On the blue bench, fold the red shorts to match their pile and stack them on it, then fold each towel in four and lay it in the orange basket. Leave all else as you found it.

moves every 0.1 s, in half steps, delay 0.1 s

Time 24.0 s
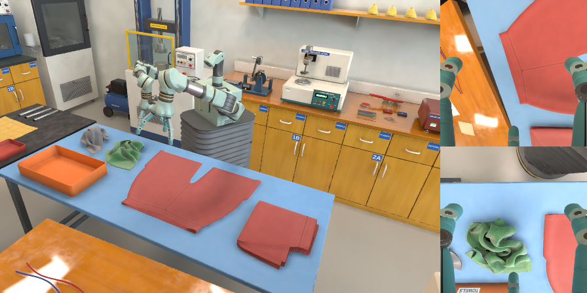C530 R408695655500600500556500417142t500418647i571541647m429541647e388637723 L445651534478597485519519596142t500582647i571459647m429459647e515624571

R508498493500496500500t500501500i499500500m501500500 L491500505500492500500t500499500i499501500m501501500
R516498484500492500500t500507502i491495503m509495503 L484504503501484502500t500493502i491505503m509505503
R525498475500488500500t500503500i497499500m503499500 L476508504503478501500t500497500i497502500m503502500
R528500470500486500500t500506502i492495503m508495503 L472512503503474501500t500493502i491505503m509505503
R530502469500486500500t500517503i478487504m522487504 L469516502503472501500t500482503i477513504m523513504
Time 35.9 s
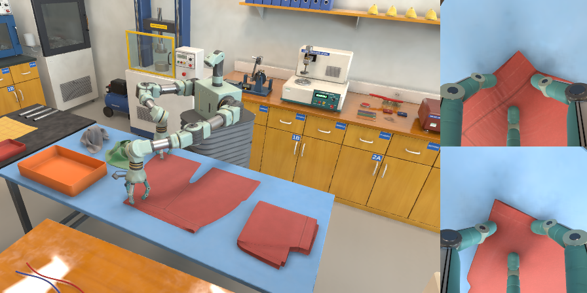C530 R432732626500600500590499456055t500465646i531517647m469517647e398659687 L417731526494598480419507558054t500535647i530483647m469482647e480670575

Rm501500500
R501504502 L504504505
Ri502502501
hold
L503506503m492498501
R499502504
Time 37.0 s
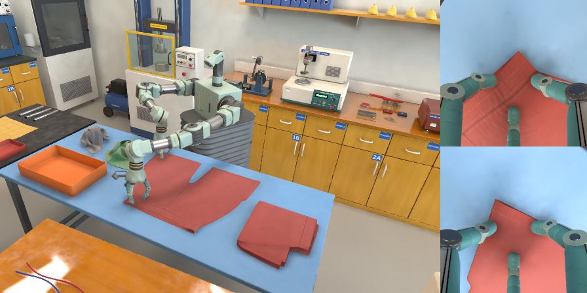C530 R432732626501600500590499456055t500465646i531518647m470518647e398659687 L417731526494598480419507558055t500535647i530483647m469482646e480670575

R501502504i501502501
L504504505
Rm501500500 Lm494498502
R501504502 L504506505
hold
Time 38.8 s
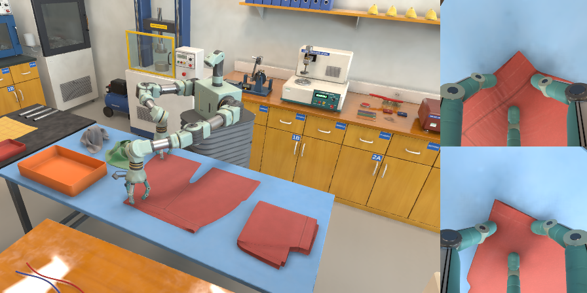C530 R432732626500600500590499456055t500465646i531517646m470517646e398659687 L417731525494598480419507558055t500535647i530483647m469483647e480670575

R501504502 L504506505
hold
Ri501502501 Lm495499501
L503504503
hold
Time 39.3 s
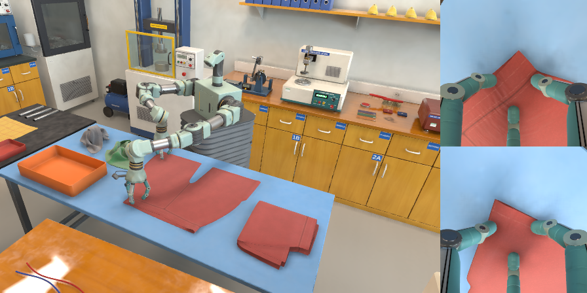C530 R432732626500600500590499456055t500465646i531517646m470517646e398659687 L417731526494598480419507558054t500535647i530483647m469482647e480670575

hold
hold
L503506503
hold
L503504503
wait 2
L503506503
Ri500502502
hold
L503504503
R499504503m500501500
Lm495499502
L503506503
R501502502
hold
R501504502i501502500 L503504503
Rm501500500
hold
L503506503
hold
Lm496499501
Ri502502500 L503504503
Rm501499500
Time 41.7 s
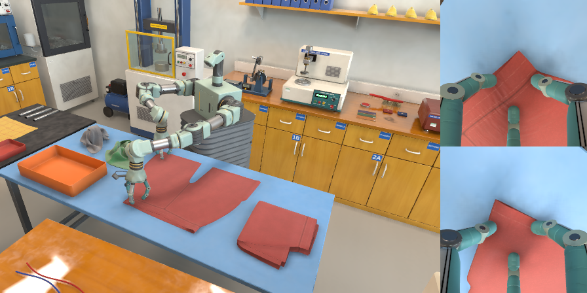C530 R432732626500600500590500456055t500465646i531518646m470518646e398659687 L417731526494598480419507558054t500535647i530483647m469483647e480670575

hold
hold
R501504502i501501501 L503506503
hold
L503504503
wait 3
L501506504m496498501
Ri500501502m500500501
L501504504
L503504503
hold
R499504503
L503506503
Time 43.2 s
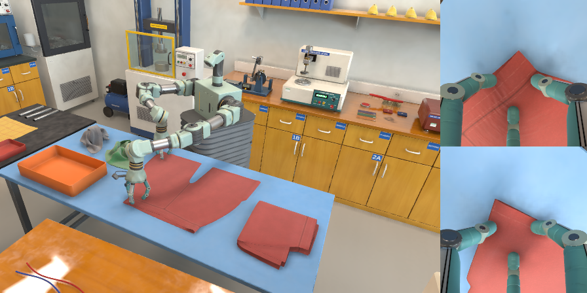C530 R432732626501600500590499456054t500465646i530518647m470517647e398659687 L417731526494598480419507558054t500535647i530483647m470482646e480670575

Ri501501500 Lm496499502
L503504503
hold
Rm500500499 Lm495500502
hold
L503506503
hold
hold
L503504503
R501504502
hold
Lm495499501
hold
Ri500500501
Rm500500501
L503506503
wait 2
L501504504
hold
Ri501500500
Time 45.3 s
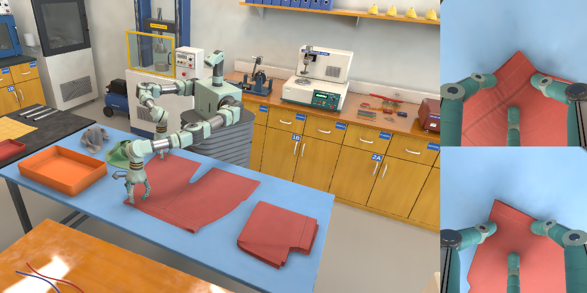C530 R432732626501600500590499456054t500465646i530518647m470517647e398659687 L417731526494598480419507558054t500535647i530483647m470483647e480670575

hold
L503506503
hold
L503504503
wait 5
Ri500500501
L503506503m495500501
Rm500501500
L503504503
hold
hold
hold
L501506504m495499502
hold
Ri500501500 L501504504
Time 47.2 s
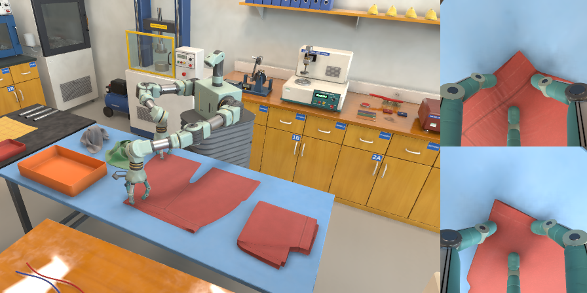C530 R432732626501600500590499456054t500465646i531517647m470517647e398659687 L417731526494598480419507558054t500535647i530483647m469483646e480670575

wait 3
Rm499501500
hold
hold
Ri500500501
Lm496500502
hold
Lm496500501
hold
Rm500500501 L503504503
hold
hold
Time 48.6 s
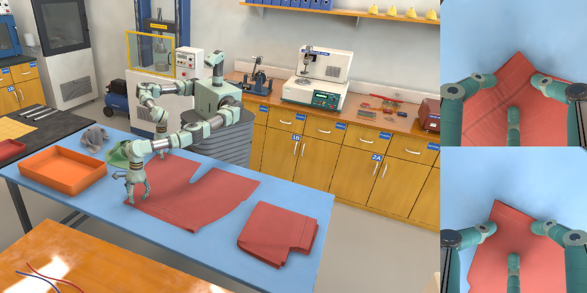C530 R432732626501600500590499456055t500465646i530518647m469518646e398659687 L417731526494598480419507558054t500535647i530483647m469482647e480670575

L503504503
hold
L503506503
hold
hold
L503504503
hold
Rm500501500 Lm496499501
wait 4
L501506504
hold
L501504504m496499502
hold
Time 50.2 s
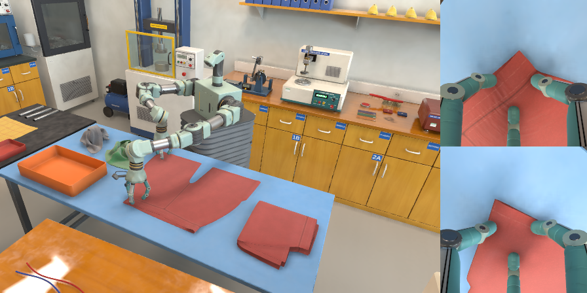C530 R432732626501600500590499456055t500465646i530518647m469518647e398659687 L417731526494598480419507558054t500535647i530483647m469482646e480670575

L503504503
hold
hold
hold
hold
hold
hold
L503504503
hold
Lm496500501
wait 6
Lm496499501
Ri501501500
hold
hold
hold
Ri501500501
Rm500500501
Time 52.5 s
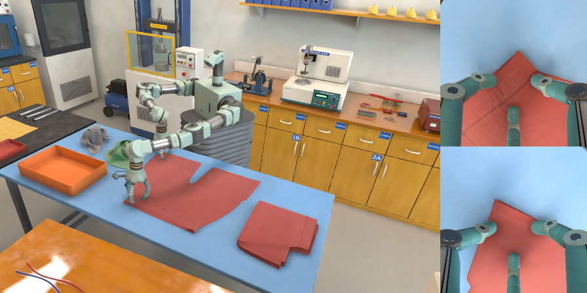C530 R432732626500600500590499456054t500465646i531518646m470517647e398659687 L417731526494598480419507558054t500535647i530483647m470482647e480669575

hold
L503506503
hold
L503504503
Ri500501501
Rm499500500 Lm495499501
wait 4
L501506504
hold
hold
L504504505
hold
L503504503
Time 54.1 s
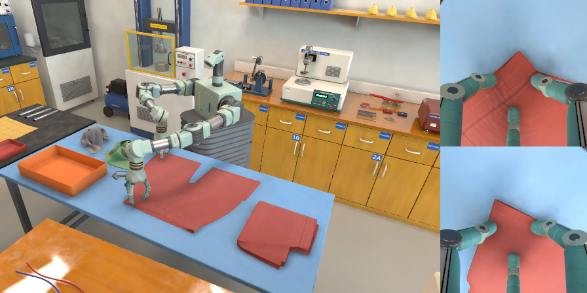C530 R432732626501600500590499456054t500465646i530518647m469517647e398659687 L417731526494598480419507558054t500535647i530483647m469482646e480670575

hold
Lm495499502
hold
Ri501501501 L503506503
hold
L503506503
L503504503
hold
Rm500501499
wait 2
Lm495499502
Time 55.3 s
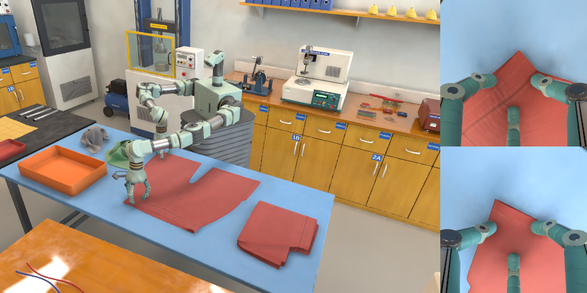C530 R432732626501600500590499456055t500465646i530518647m469518646e398659687 L417731526494598480419507558054t500535647i530483647m470482647e480670575

hold
Rm501500501
Ri502500500
Rm501499501
hold
hold
hold
R499504504i501501501
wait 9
Lm494498501
hold
hold
Ri501500501
hold
Rm499500500
hold
hold
hold
Rm500499500
hold
hold
hold
hold
Ri502500501
hold
hold
L503506503
hold
hold
hold
Rm501499500 L504504505
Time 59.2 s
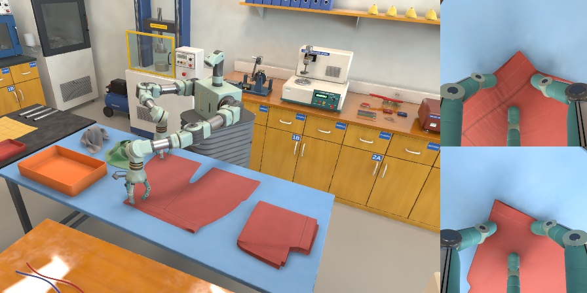C530 R432732626501600500590499456055t500465646i530518647m469518646e398659687 L417731526494598480419507558054t500535647i530483647m469482646e480670575

hold
hold
L503506503
Lm494499502
Rm501500501 L503504503
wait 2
Ri502500501
L501506504
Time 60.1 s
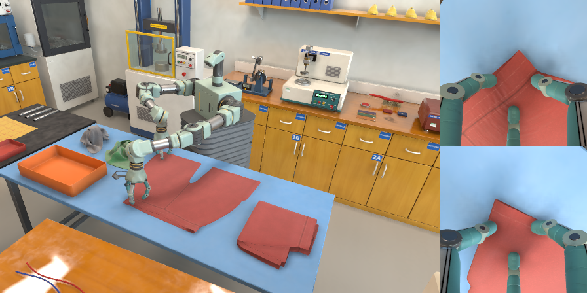C530 R432732626501600499590499456054t500465646i531518647m470518647e398659687 L417731526494598480419507558054t500535647i530483647m470483646e480669575

hold
L501504504
hold
Rm500500499
hold
L503506503
hold
L504504505m494499502
hold
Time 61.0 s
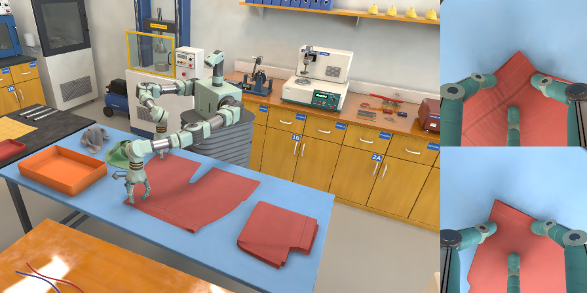C530 R432732626501600500590499456055t500465646i530518647m469518646e398659687 L417731526494598480419507558054t500535647i530483647m469482647e480669575

hold
L503506503
hold
Rm500499501 L503504503
hold
hold
Rm501499500
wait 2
L503506503
hold
L503504503
hold
Lm493498501
L501506504
hold
